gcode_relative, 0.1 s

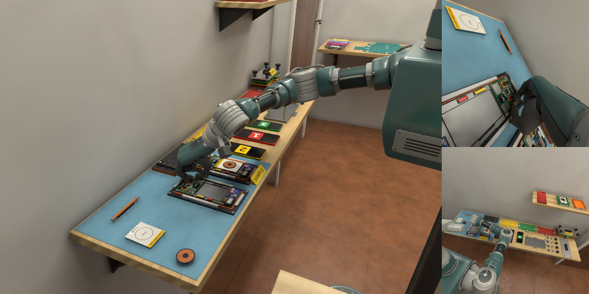R 535 224 813, 10 -15 -98, 80 61 -1, 1, tips 16 34 106, 19 55 107, 7 44 67, -10 42 60, -21 40 54. Base. Camera 34 785 1325, 51 -71 -48, -81 -58 0

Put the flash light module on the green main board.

G91 G1 X0.3 Y-0.1 Z3.9 A0.0 B0.0 C0.0 S2.6
